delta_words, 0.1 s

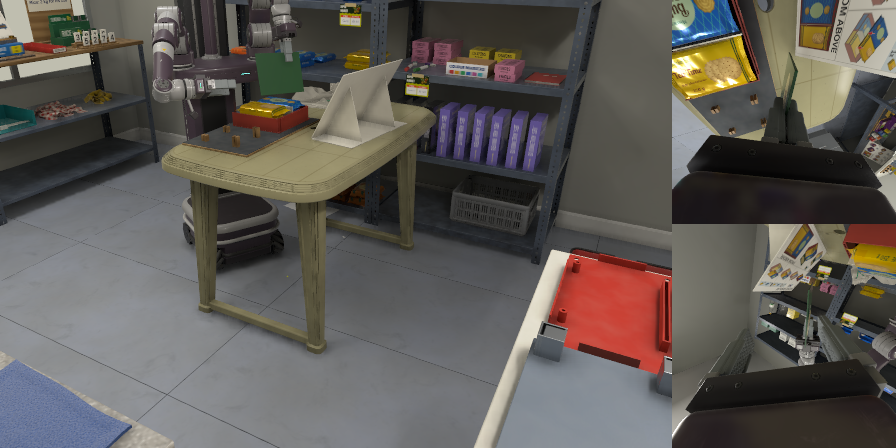R -371 419 1907, 90 5 43, -41 42 81, 90. L -182 358 2127, 13 96 -26, 64 -28 -71, 6. Base. Camera 1370, 0 45 90, 100 -1 0

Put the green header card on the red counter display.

R right 0 tipaway 0 L right 18 down 25 away 52 tipaway 4 ccw 8 tipleft 6 close 6 B500500500
